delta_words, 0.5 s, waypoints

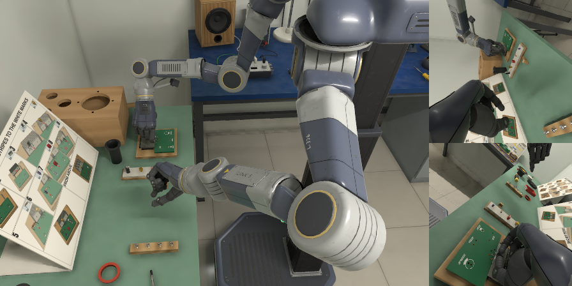R -205 829 882, 0 100 -4, 8 -4 -100, 1, tips 18 34 107, 19 55 108, 6 45 63, -10 42 56, -22 42 51. L -140 704 540, -67 73 -17, 24 -1 -97, 4, tips 15 -33 125, 16 -60 125, 6 -44 74, -10 -40 66, -21 -39 59. Base. Camera 855, 1 69 72, 100 -1 0

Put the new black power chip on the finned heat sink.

R left 2 down 2 near 2 tipaway 4 cw 1 close 1t501507497i501494497m500500500r500500500l501499501 L near 1 tipaway 0 close 1t500501499i499500500m500500498r500500500l500500499 B500500500
